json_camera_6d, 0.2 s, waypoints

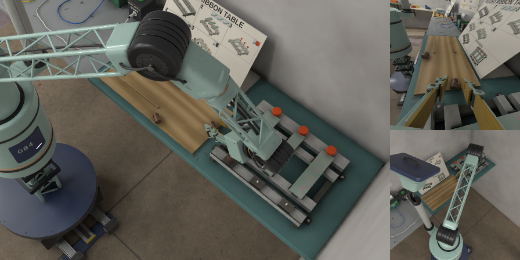R 77 -15 1525, -44 -24 87, 85 -44 30, 47. Base. Camera 1349, 5 -51 -86
{"arm": {"position": [0.077, -0.015, 1.525], "rotation": [-0.310, -0.863, -0.400, 0.845, -0.442, 0.301], "gripper": 0.047}, "base": [0.000, 0.000, 0.000]}

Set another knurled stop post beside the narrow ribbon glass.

{"arm": {"position": [0.076, -0.008, 1.536], "rotation": [-0.310, -0.864, -0.396, 0.846, -0.441, 0.300], "gripper": 0.047}, "base": [0.000, 0.000, 0.000]}
